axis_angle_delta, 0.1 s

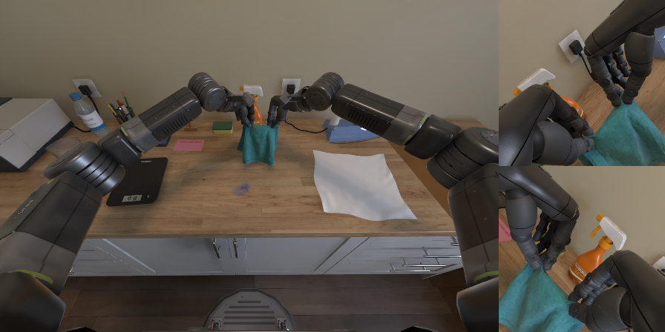R 619 -82 1097, 10 24 -97, 89 42 20, 0, tips 16 40 125, 23 53 127, 3 55 125, -12 47 122, -27 49 109. L 618 -2 1099, 11 -24 -96, -88 42 -20, 0, tips 15 -41 125, 20 -54 127, 4 -51 125, -13 -47 121, -28 -49 109. Base. Head 0 48. Camera 73 -1 1480, 67 0 -74, 0 -100 0

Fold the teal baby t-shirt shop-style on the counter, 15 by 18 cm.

right position: 0.1 0.0 0.1; rotation: -0.01 -0.97 -0.23 0.2; thumb: 0.2 2.4 -1.0; index: -0.3 -1.5 -0.6; middle: 0.0 -0.5 -0.2; ring: 0.0 0.1 0.0; little: -0.1 0.1 0.0
left position: 0.0 0.1 0.1; rotation: 0.34 -0.64 0.69 0.1; thumb: 0.2 -2.3 -1.0; index: -0.1 1.6 -0.6; middle: 0.0 0.5 -0.2; ring: 0.0 0.0 0.0; little: 0.0 0.0 0.0
base: 0.0 0.0 0.0
head: -0.2 -0.1
